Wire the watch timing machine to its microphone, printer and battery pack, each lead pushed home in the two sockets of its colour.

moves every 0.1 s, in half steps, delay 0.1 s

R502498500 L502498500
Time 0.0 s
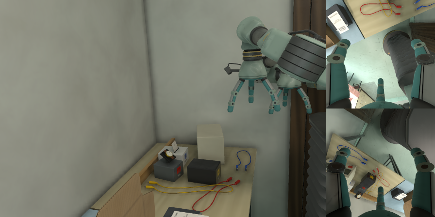C514 R625579533500600500477500403142t500418647i571541647m429541647e618547596 L571558477500600500524500597142t500582647i571459647m429459647e581515410

R502492500 L502492500
R502478500e503482503 L502478500e498482502
R504460499e503462503 L504460499e498464502
R503440497e502444502 L504440499e498446502
R503432497e502434502 L504430499e501438504
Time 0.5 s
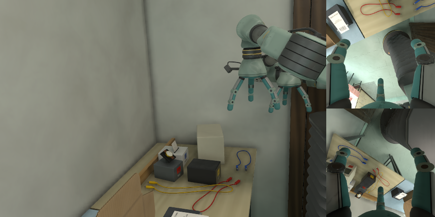C514 R625576533500600500476500403142t500418647i571541647m429541647e618545596 L571555477500600500524500597142t500582647i571459647m429459647e581513410

R503432497e502438502 L504434499e501440504
R504440499e503444503 L502440500e500444502
R502450500e503452503 L502452500e496452501
R502466500e503466505 L502466500e494464501
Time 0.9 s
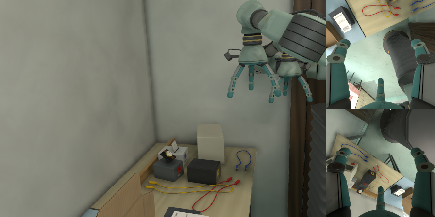C514 R625566532500600500476500403142t500418647i571541647m429541647e618534596 L571545477500600500524500597142t500582647i571459647m429459647e581503410

hold
hold
hold
hold
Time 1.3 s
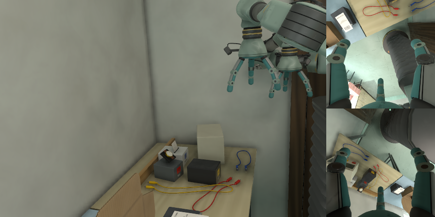C514 R625562533500600500477500403142t500418647i571541647m429541647e618530596 L571541477500600500524500597142t500582647i571459647m429459647e581498410

hold
hold
hold
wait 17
Rt500506500i495497500m505497500 L501492514513498501500t500498501i498501501m502501501
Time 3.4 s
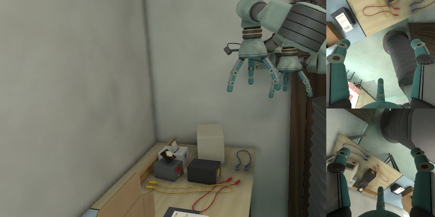C514 R625562533500600500476500403142t500418647i571541647m429541647e618530596 L571541477500600500524500597142t500582647i571459647m429459647e581498410

R504500499t500512500i490494500m510494500 L499484535527494502500t500492503i490506504m510506504
Rt500511500i490494500m510494500 L491468563549488502500t500496501i495503502m505503502
Rt500509499i491495499m509495499 L481452584566482500500t500490503i487508504m513508504
Rt500506500i491495500m509495500 L475432595577476496500t500485503i480512504m520512504
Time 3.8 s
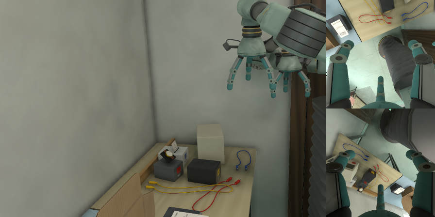C514 R625562533500600500476500403124t500430647i561535647m439535647e618530596 L570538484499599516520485597135t500577648i565463649m435463649e580502409

Rt500505500i490495500m510495500 L471418596580472493500t500505498i506497497m494496497
Rt500506500i490494500m510494500 L472402588581470487500
R501496496498498500500t500507500i490494500m510494500 L472390580583470485500
R495492475490492500500t500508500i490494500m510494500 L471378567582470483500m493496497
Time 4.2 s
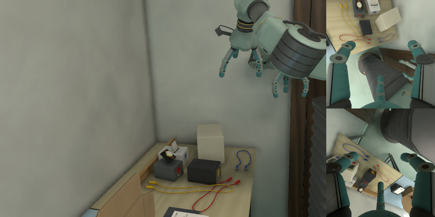C514 R625562533500600500476500403102t500437647i549529647m451529647e618530596 L565525500497583556505444583137t500578648i565463648m435462648e576512408

R485486448477486499500t500508500i490494500m510494500 L471370557582470481500
R463478414461476500500t500508500i490494496m510494496 L466362542579472477500i501499500e485556524
R441472388447468499500t500508500i490494492m510494492 L463356528579472475500e485554528
R422464371435464503500t500509500i489494488m511494488 L458350513578472473500
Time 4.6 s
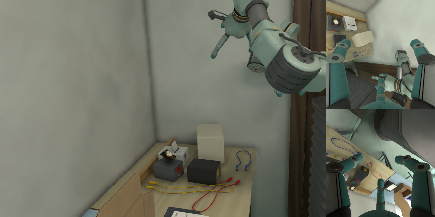C514 R622560524501599487485487402076t500447647i537521645m463521645e615533593 L560504511493552585486415550142t500581647i570460647m431460647e574521410

R413456369429466505500t500510497i490494489m510494489 L457352501576472474500
R406448373426472509500t500512493i491495493m509495493 L461372492565478478500
R403442379425476512500t500512489i491495497m509495497 L471400488552482483500
R396436387424482516500t500512489i495497499m505497499 L483438489532490489500
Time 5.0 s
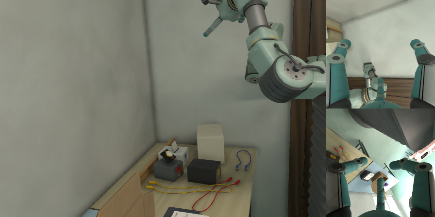C514 R607553502505587451503451413049t500460642i525515633m475515633e610545584 L552481511484516597468406511142t500581647i570460647m431460647e572527414

R390434396422488517500t500510493i496497500m504497500
R381430411422496519500t500508496e488594425
R373432423423504520500t500506499i498499500e491590418
R362434439425512522500t500505499m501500500e497588417
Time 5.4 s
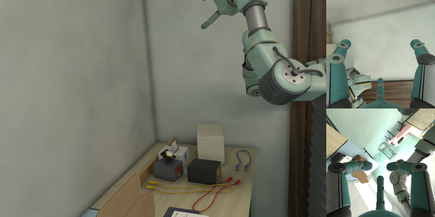C514 R589542484504560420514420441033t500473633i520511633m480511633e606558573 L550475510481507598465406500142t500581647i570460647m431460647e572529415

R359440452429518521500t500495501i496498498m504498498 L504498501
R375452471440520517500t500503500i499500500m501500500
R401464484454518514500i501500500
R440478494471514508500i502501501
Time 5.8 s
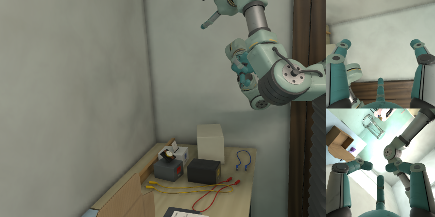C514 R567532476492526404519406473029t500474633i518510632m482510632e606571560 L550475510481507598465406500142t500581647i570460647m431460647e572529415

hold
hold
hold
hold
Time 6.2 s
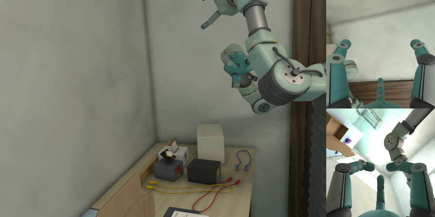C514 R561530475487517402521404481028t500478633i520511633m481511633e606574556 L550475510481507598465406500142t500581647i570460647m431460647e572529415

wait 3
R506496501 L507494503
hold
hold
R505496503
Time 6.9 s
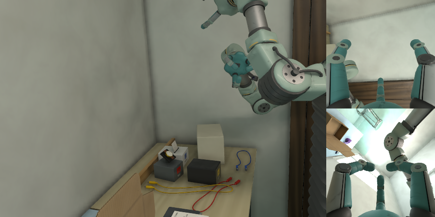C514 R561530475487517402521404481028t500478633i520511633m481511633e606575556 L550475510481507598465406500142t500581647i570460647m431460647e572529415

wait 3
R504496499
hold
R505494495498500502500
R506492491497498503500e498498500
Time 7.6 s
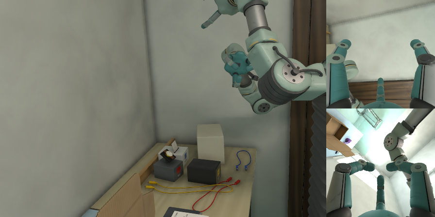C514 R562529475487517402521404481028t500478633i520511633m481511633e606574556 L550475510481507598465406500142t500581647i570460647m431460647e572529415

R507490486495498505500e499496504
R508488482493498506500e499496506
R510486478491498506500e499494506
R513484473490498508500e501498506
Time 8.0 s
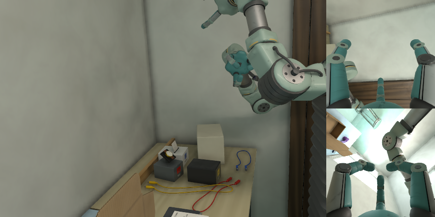C514 R562528473487514402523404483028t500478633i520511633m481511633e606574556 L550475510481507598465406500142t500581647i570460647m431460647e572529415

R514482470488498509500e502498508
R515480466485498507500e502498508
R519480463481498506500e500496510
R518478461478498505500e501496512
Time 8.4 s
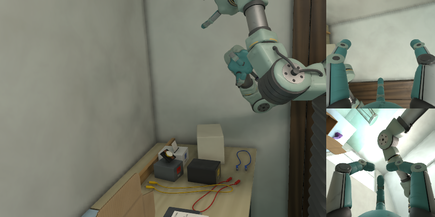C514 R564526468488506401527404490028t500478633i520511633m481511633e606574557 L550474510482507598465406500142t500581647i570460647m431460647e572529415

R520478461476498503500e501496512
R521478463476498501500e501494512
R521478465473498500500e502494512
R522480467471498496500e503496514
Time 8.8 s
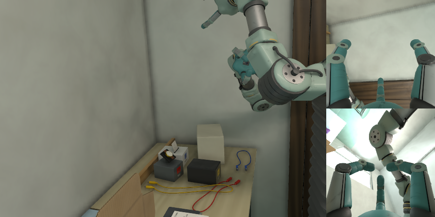C514 R567522461489494401529404503028t500478633i520511633m481511633e606573559 L550475510481507598465406500142t500581647i570460647m431460647e572529415

R518484470470500492500e503496514 L505498503
R513488473469502488500e503498516
R508492478468506484500e503496516
R501498484468508482500e505498515
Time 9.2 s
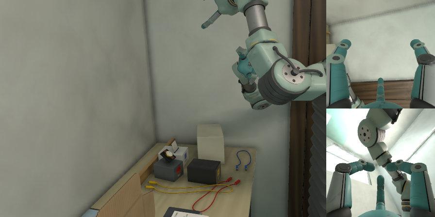C514 R569519456489478403524405519028t500478633i520511633m481511633e607572562 L551475510481507598465406500142t500581647i570460647m431460647e572529415

R494506491469512478500e505500515
R489514496470514476500e507504515
R480524502471518471500
R473532510473522471500
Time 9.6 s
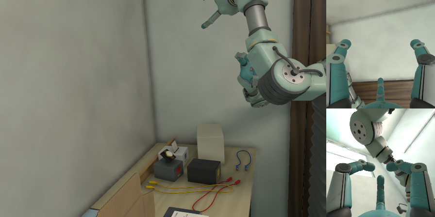C514 R567521454479464409514407534028t500478633i520511633m481511633e607570565 L551475510481507598465406500142t500581647i570460647m431460647e572529415

R467542517475526469500e507502515
R462552524477530468500e508504517
R458564533481532467500e510506516
R457574540485536466500e510504516
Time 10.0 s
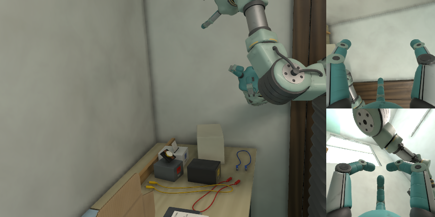C514 R560528457460458419504411545028t500478633i520511633m481511633e608569569 L551475510481507598465406500142t500581647i570460647m431460647e572529415

R457582548489538468500e508500519
R459590556493540469500e508498519
R462594561496542470500e508498519
R465596567500542471500e508496519
